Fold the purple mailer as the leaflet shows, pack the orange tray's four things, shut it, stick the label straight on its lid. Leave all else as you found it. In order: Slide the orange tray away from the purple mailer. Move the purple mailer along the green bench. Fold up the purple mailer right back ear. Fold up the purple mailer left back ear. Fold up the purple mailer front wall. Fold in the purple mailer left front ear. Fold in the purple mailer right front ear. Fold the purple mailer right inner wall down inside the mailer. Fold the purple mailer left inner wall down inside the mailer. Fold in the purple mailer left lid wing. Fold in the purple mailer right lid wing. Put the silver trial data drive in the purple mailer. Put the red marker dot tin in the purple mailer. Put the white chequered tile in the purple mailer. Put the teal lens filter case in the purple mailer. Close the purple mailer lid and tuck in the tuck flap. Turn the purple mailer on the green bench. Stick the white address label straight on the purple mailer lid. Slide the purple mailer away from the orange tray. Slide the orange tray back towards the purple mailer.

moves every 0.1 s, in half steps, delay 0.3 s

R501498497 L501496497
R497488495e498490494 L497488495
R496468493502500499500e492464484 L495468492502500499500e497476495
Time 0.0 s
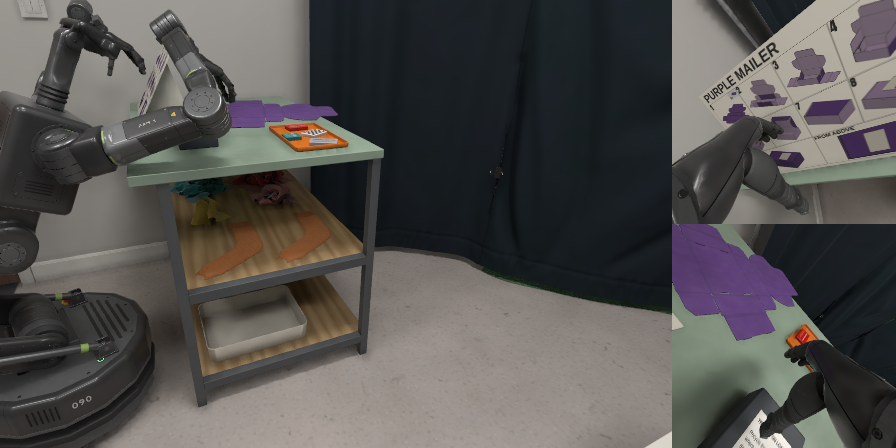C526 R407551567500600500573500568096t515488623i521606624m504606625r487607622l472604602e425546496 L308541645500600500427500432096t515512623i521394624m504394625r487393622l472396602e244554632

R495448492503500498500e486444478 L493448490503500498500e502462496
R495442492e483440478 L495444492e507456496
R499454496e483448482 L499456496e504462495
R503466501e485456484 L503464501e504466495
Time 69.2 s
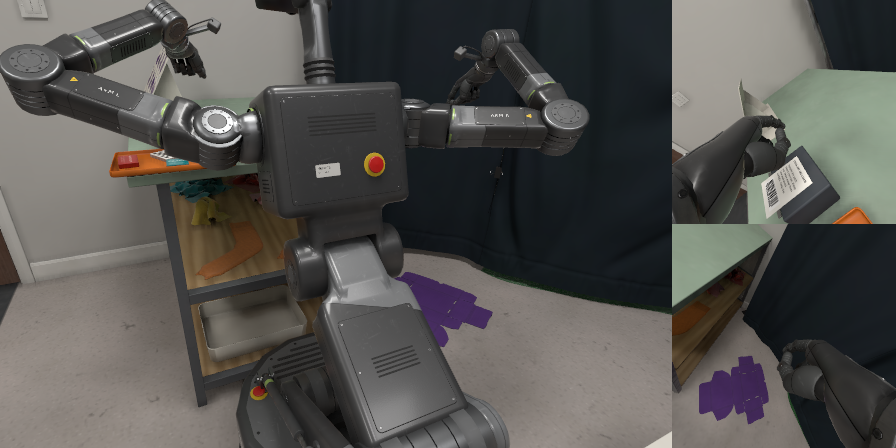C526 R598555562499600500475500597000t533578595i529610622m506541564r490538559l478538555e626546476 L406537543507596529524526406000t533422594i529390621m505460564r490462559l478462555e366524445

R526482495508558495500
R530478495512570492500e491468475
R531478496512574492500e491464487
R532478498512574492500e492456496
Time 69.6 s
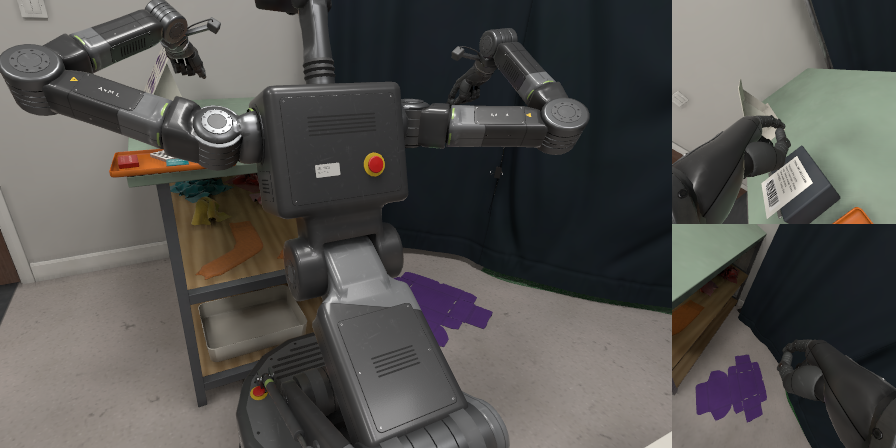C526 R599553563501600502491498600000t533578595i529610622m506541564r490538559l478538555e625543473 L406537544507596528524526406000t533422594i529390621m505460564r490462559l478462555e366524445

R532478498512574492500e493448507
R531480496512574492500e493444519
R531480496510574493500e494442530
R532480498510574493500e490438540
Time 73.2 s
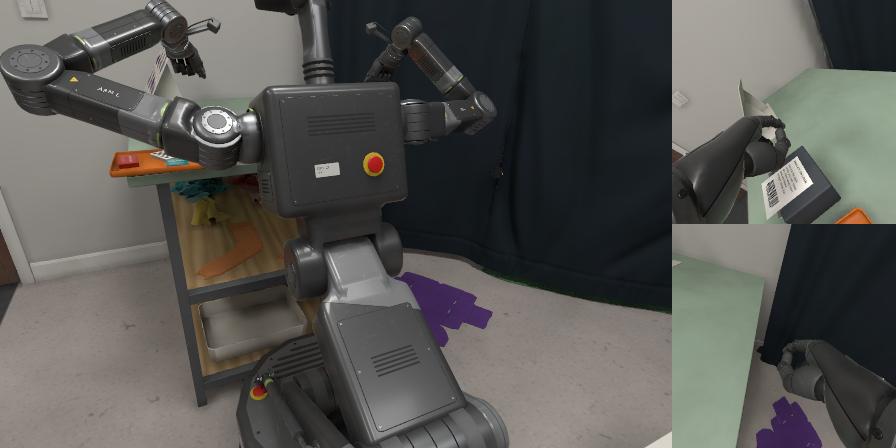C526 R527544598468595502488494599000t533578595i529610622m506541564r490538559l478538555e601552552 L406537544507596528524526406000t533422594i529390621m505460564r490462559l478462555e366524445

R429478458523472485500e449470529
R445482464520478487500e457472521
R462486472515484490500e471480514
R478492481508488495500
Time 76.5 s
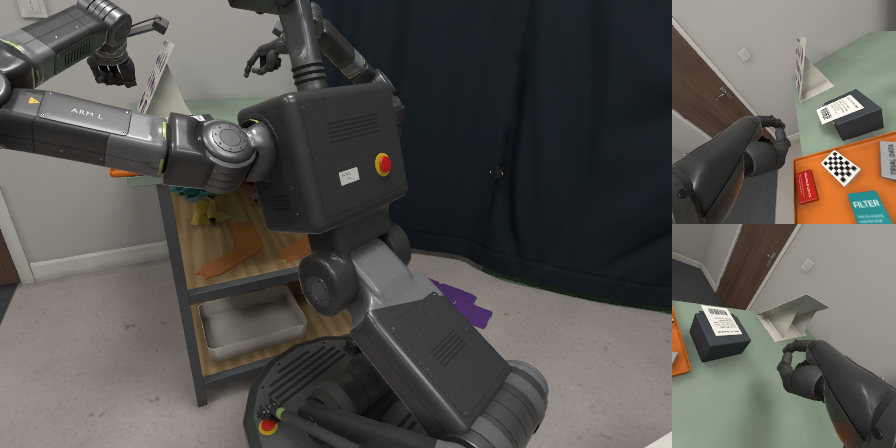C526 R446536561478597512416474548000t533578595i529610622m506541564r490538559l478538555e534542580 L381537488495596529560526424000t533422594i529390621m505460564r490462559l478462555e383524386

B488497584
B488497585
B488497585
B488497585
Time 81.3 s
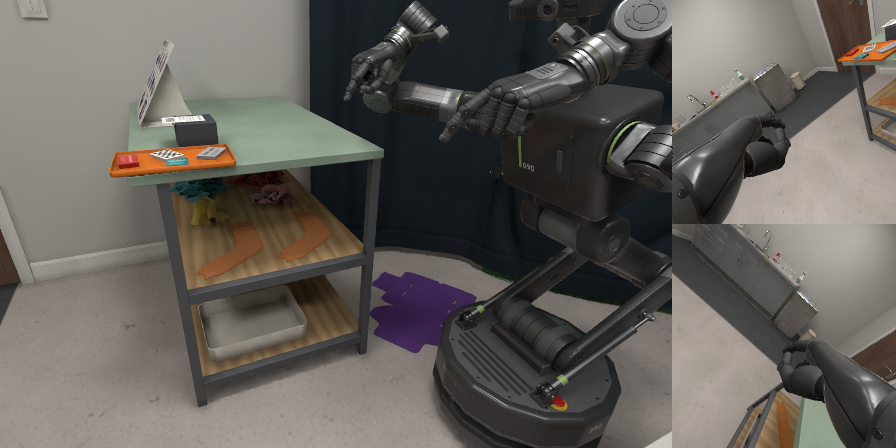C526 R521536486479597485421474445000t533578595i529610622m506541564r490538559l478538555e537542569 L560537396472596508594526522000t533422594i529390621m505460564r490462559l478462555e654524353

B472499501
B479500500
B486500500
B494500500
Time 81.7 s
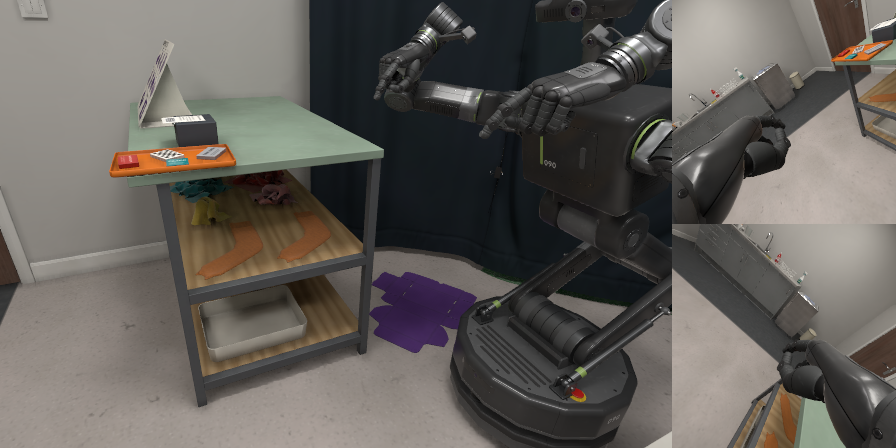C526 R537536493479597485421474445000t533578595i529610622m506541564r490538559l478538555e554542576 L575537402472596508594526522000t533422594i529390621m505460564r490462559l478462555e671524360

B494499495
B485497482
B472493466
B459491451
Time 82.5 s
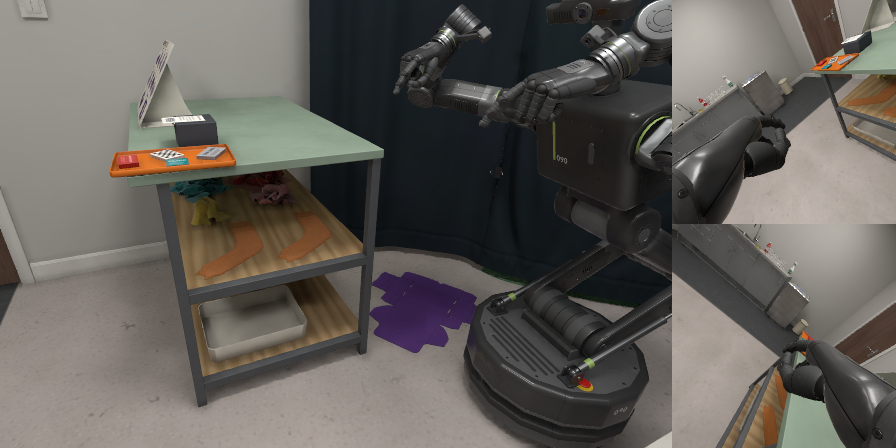C526 R553536519478597488415474454000t533578595i529610622m506541564r490538559l478538555e576541596 L580537424473596511596526511000t533422594i529390621m505460564r490462559l478462555e674524370

B447489437
B454491446
B464493458
B477495473
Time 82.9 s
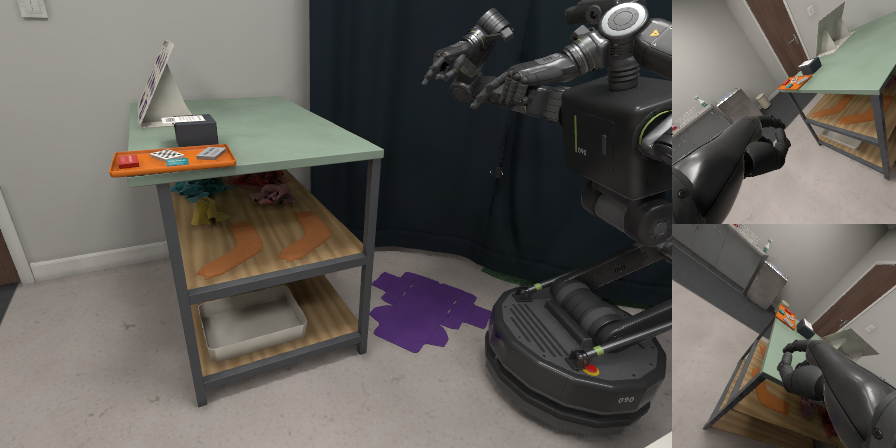C526 R581536558475597492407474473000t533578595i529610622m506541564r490538559l478538555e619542628 L589537460475596516596526491000t533422594i529390621m505460564r490462559l478462555e668524387

B491497488
hold
hold
hold
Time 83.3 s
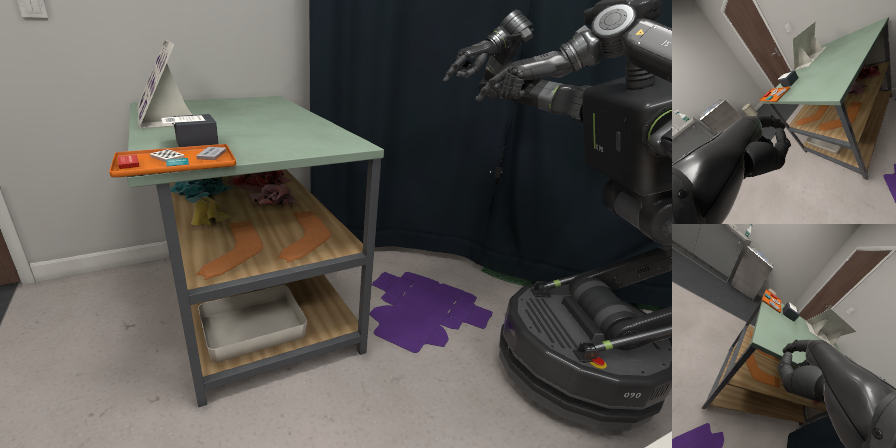C526 R599536576474597495405474483000t533578595i529610622m506541564r490538559l478538555e650542644 L596537478477596519595526481000t533422594i529390621m505460564r490462559l478462555e667524398

hold
hold
hold
hold
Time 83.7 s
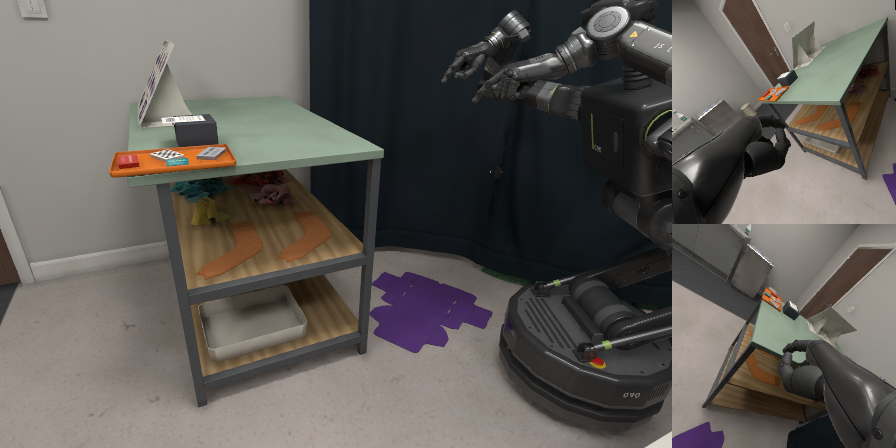C526 R598536576475597495405475483000t533578595i529610622m506541564r490538559l478538555e650542644 L595537478478596519595526481000t533422594i529390621m505460564r490462559l478462555e666524399

R504550502 L503550501
R508600504 L506600498
R507628507503492501500 L508626497497506502500
R506624506506486501500 L508622497492514503500e516550480
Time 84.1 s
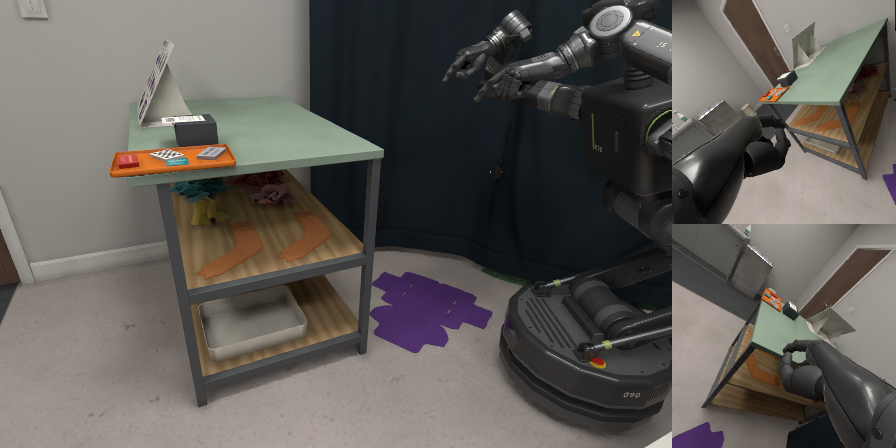C526 R598537576475597495405474483000t533578595i529610622m506541564r490538559l478538555e651542644 L595538478477596519595526481000t533422594i529390621m505460564r490462559l478462555e667524399

R508622504508480502500 L509622499489522502500e515542483
R508622504510474501500 L507620500488526503500e513536487
R508626504510472501500e563532526 L506624498488528503500
R506622506510472501500 L506620498489528505500
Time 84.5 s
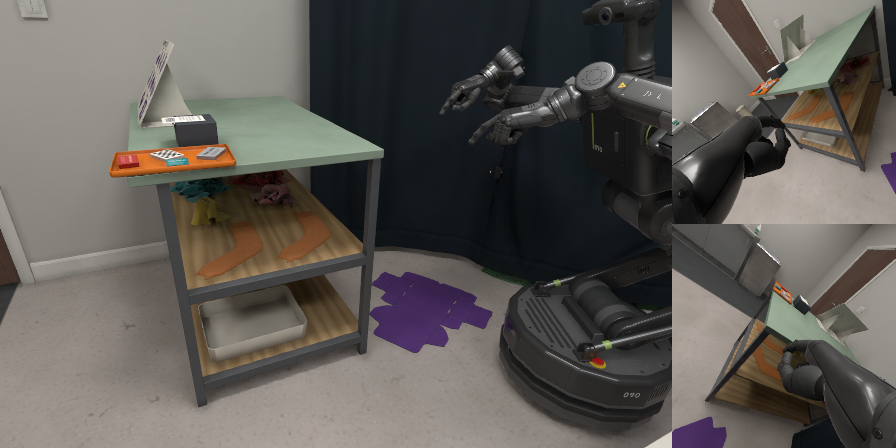C526 R599563577475597496406475476000t533578595i529610622m506541564r490538559l478538555e660554651 L596564477478596517593526473000t533422594i529390621m505460564r490462559l478462555e669534395

R509620506511472502500 L509620499487528506500
R509626506511472502500 L509626499486528504500
R506624506511472502500 L504624499486528504500
R506622506510472501500 L506622498488528503500
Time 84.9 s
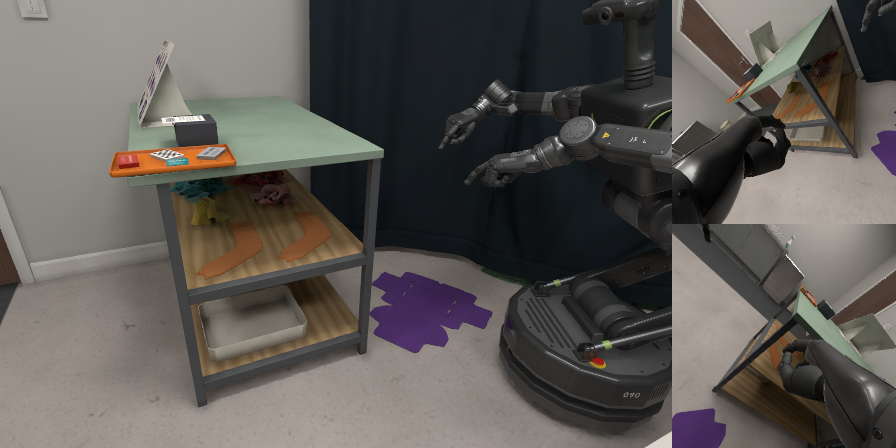C526 R601590578475597499413477456000t533578595i529610622m506541564r490538559l478538555e672562657 L598591477478597513584525452000t533422594i529390621m505460564r490462559l478462555e671541393

R508622504510472501500 L508622497488528503500
R509624503511472502500 L511622498486528504500
R511622502511472502500e495530489 L512620500487528506500
R514622503513472501500 L512622500489528505500
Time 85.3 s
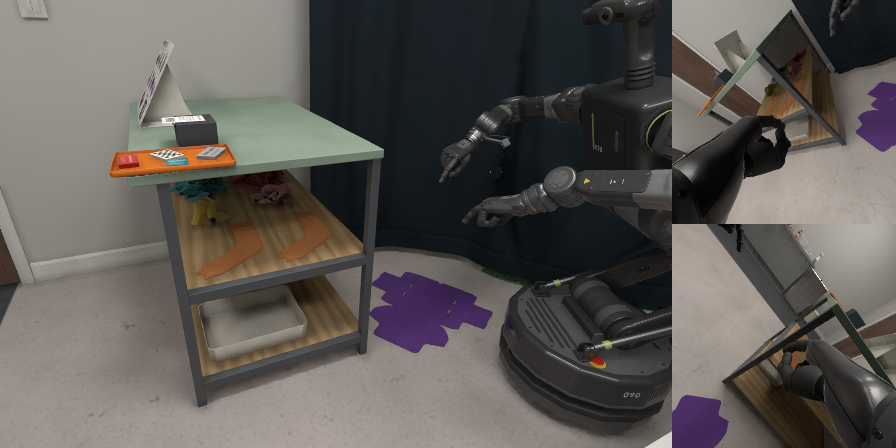C526 R602617580474597502425481437000t533578595i529610622m506541564r490538559l478538555e679568658 L599618477478597508572522434000t533422594i529390621m505460564r490462559l478462555e668549394

R514620503511472502500 L514620500488526503500
R517622501510472501500 L517620501486526504500
R519620500510472501500 L520618501486528504500
R522620497511472502500 L523620502486528504500
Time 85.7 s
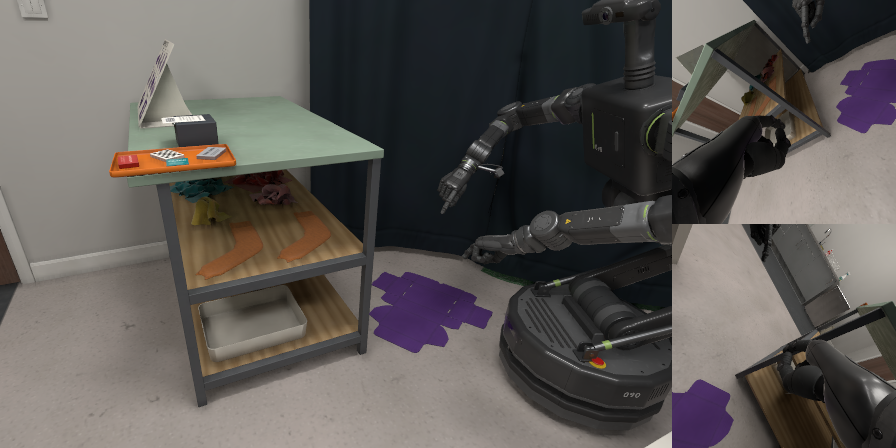C526 R604644580472596505440487421000t533578595i529610622m506541564r490538559l478538555e679575655 L601644476476597503555517418000t533422594i529390621m505460564r490462559l478462555e661558398

R525622498511474502500 L526620502487528506500
R528620499513474501500 L527618501489528505500
R529618497513472501500 L528618503488528503500
R528618496510472501500 L528618503486528504500
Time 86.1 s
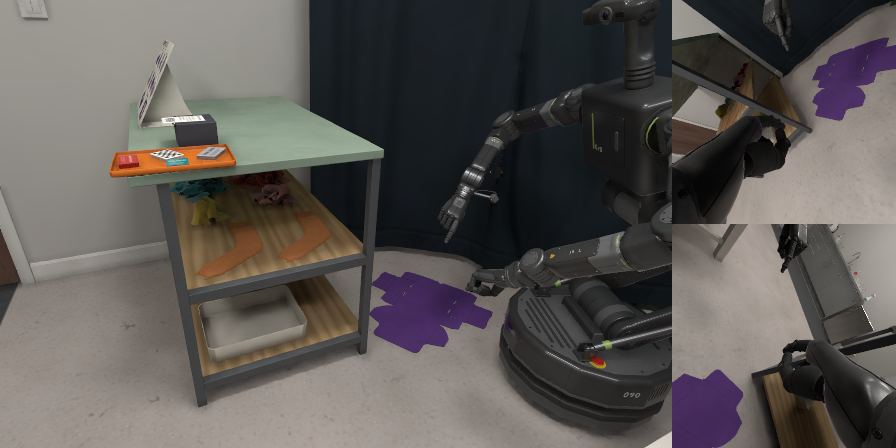C526 R608670580471595506458493409000t533578595i529610622m506541564r490538559l478538555e674583651 L605671477473596498537509407000t533422594i529390621m505460564r490462559l478462555e656572404

R530618495510472501500 L531618504486528504500
R531618496511472502500 L533616502487526506500
R531618496513474501500 L531616504487526506500
R531612496512474500500 L531612504488526503500
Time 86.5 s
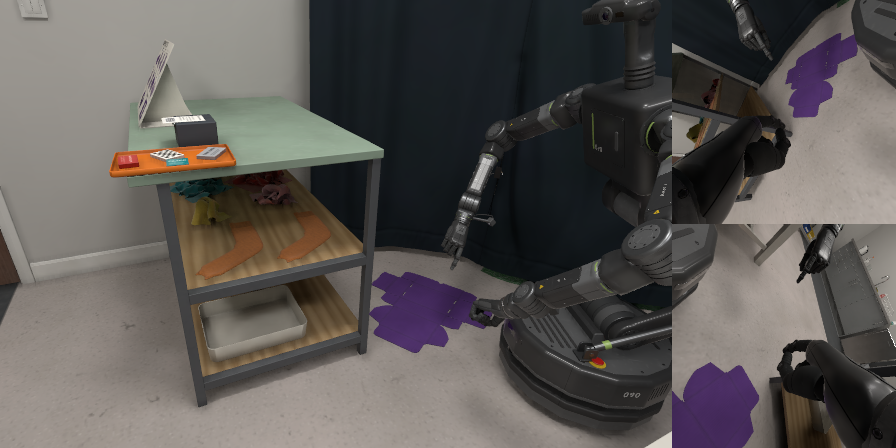C526 R614697579469595508477500403000t533578595i529610622m506541564r490538559l478538555e666591642 L611697477470595495516500401000t533422594i529390621m505460564r490462559l478462555e655588413

R518568498507484500500 L518568502492516503500
R504520499
L501498497498500501500
R502498499500500500500
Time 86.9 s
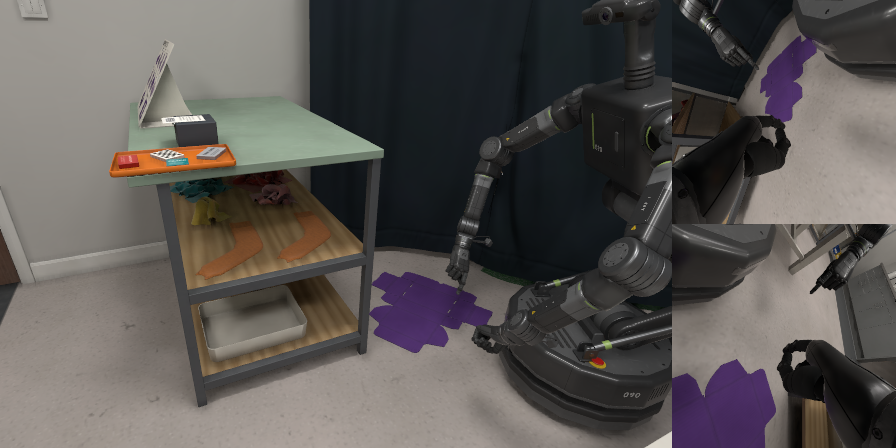C526 R620721578467594509497508400000t533578595i529610622m506541564r490538559l478538555e657602625 L617721478466594493498492400000t533422594i529390621m505460564r490462559l478462555e657605427

hold
hold
hold
hold
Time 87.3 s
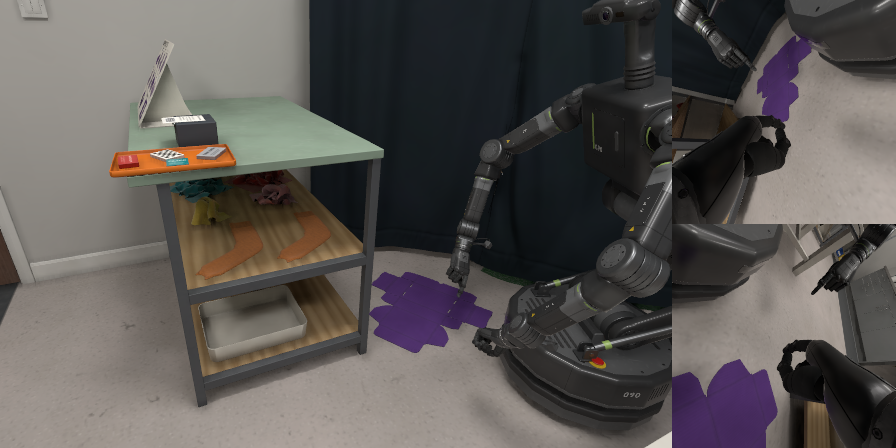C526 R620722578466594509497509400000t533578595i529610622m506541564r490538559l478538555e657603622 L617722478466594493497491400000t533422594i529390621m505460564r490462559l478462555e658607429

L498496501
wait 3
R503504501e505510504 L503504501e503510501
R507520500e509528511 L506520501e499524496
R513540501501500497500e508548519 L509540499501500497500e493542490
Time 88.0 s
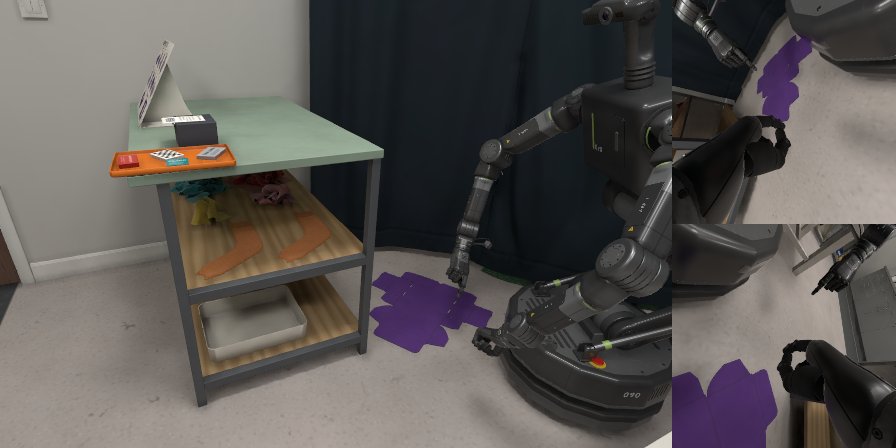C526 R620722578466594509497509400000t533578595i529610622m506541564r490538559l478538555e656603622 L617722478466594493497491400000t533422594i529390621m505460564r490462559l478462555e657607429

R509552499e503562519 L507554500e490554488
R503554501e502564518 L504554499e490558488
R500548500500500500500e500560519 L502548499500500500500e489552483
R500540500e499554524 L499540498e487548480
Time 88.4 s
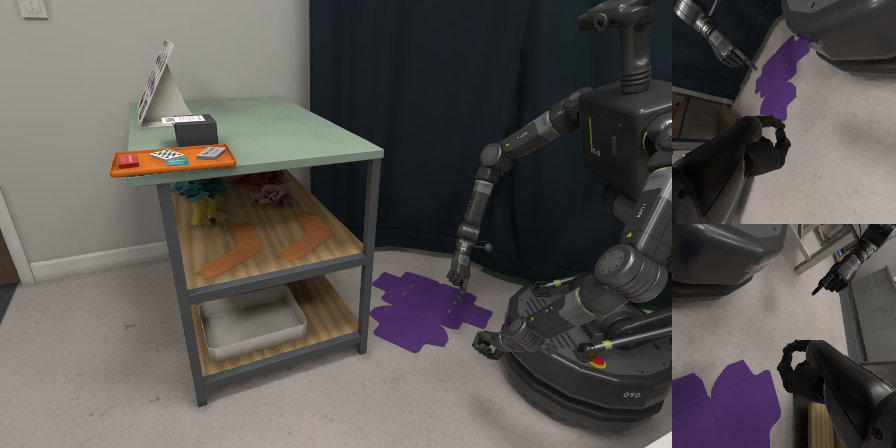C526 R622727579467594509497509400000t533578595i529610622m506541564r490538559l478538555e658609624 L618727478467594493497491400000t533422594i529390621m505460564r490462559l478462555e657612428

R498536501e497550528 L498536501e485546477
R496536501e497552528 L496534501e484546475
R493528500499500503500e496548531 L494528502499500503500e481542472
R490512499e496536534 L490512499e480530470
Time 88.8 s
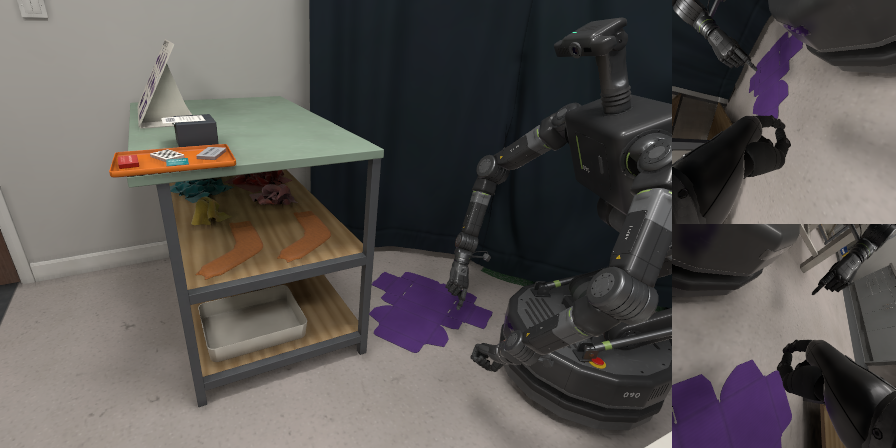C526 R622738578468594509497509400000t533578595i529610622m506541564r490538559l478538555e658622628 L619738478467594493497492400000t533422594i529390621m505460564r490462559l478462555e655623425

R490496499499500503500 L490496499499500503500
R496492501499500503500 L494492499
hold
hold
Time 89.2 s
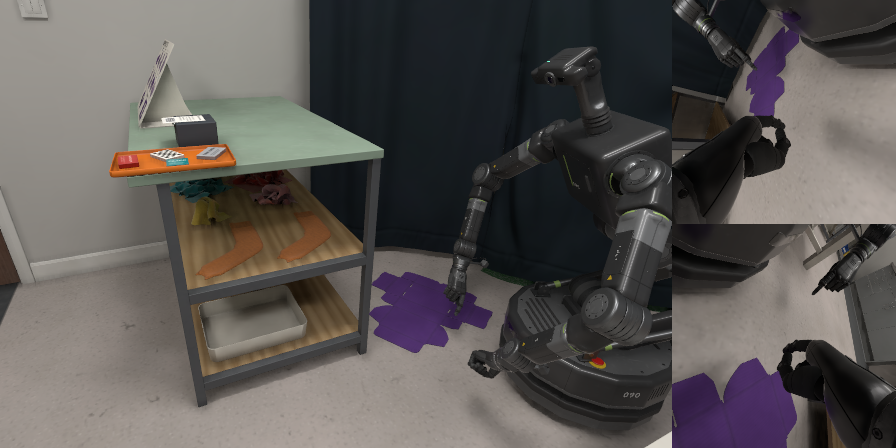C526 R621744579467594509497509400000t533578595i529610622m506541564r490538559l478538555e658631635 L618744478466594493497491400000t533422594i529390621m505460564r490462559l478462555e651631419

hold
R499498498
R498496494498500501500
R495496484497498502500
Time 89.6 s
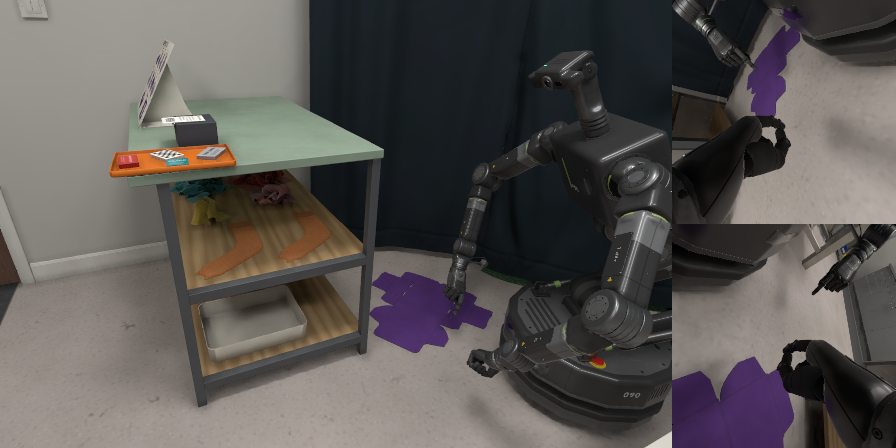C526 R620743579466594509497509400000t533578595i529610622m506541564r490538559l478538555e658631636 L617743478466594492497491400000t533422594i529390621m505460564r490462559l478462555e651631418

R490492471493496504500
R484488458489496509500
R482484447486494512500
R479480439484492513500
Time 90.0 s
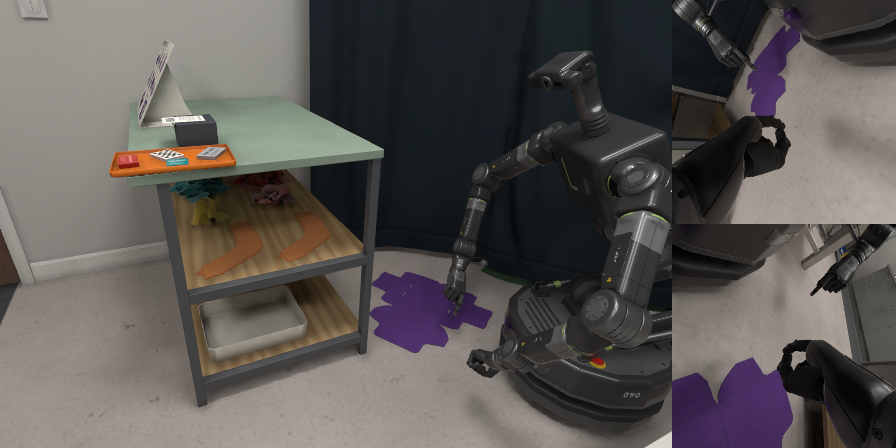C526 R620743577465593508498507400000t533578595i529610622m506541564r490538559l478538555e658632636 L617743478466594492497491400000t533422594i529390621m505460564r490462559l478462555e651631418

R475476433483492514500e512526478
R476474427482492517500e520532475
R475470426480492518500e522534471
R475464426480492518500e524534467
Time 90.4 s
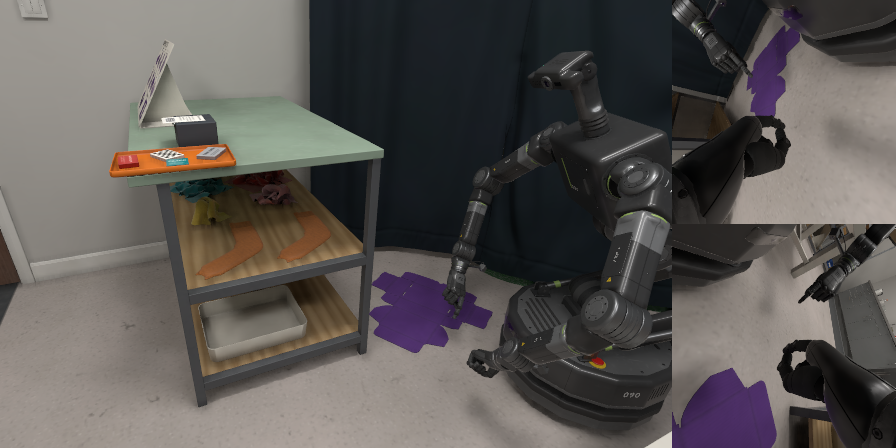C526 R615740566458591497502498400000t533578595i529610622m506541564r490538559l478538555e659635633 L617743478466594493497491400000t533422594i529390621m505460564r490462559l478462555e651631418

R476464430482492517500e527536465
R480468437482492517500e531536463
R484474446485494514500e535536463
R486476457490496514500e540534459
